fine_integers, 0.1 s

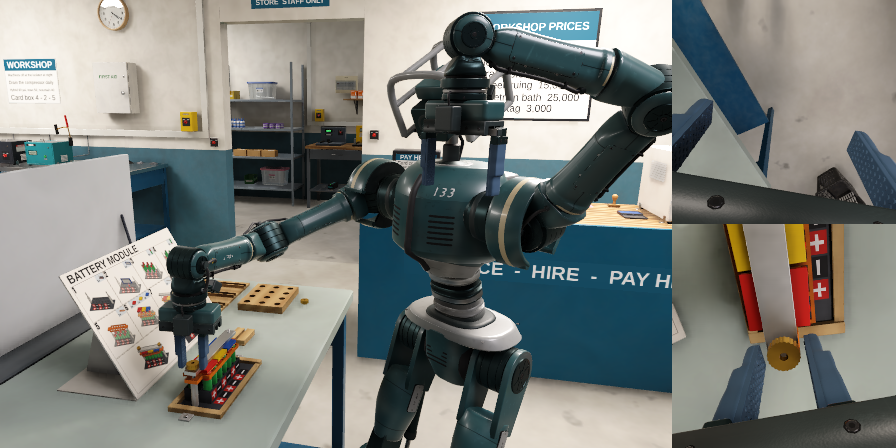R 597 -165 102, 1 -1 -100, -69 72 -1, 33. L 330 255 494, 0 0 -100, 0 100 0, 110. Base. Camera 953 729 610, -61 -76 -23, -78 63 1
59714,-16537,10219,-11741,29105,-134,3293,32976,25463,49368,2,-31416,1,11000,0,0,0

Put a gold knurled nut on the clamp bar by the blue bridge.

58845,-17145,12342,-12240,28890,-134,4193,32968,25467,49371,3,-31417,2,11000,-19,-6,1
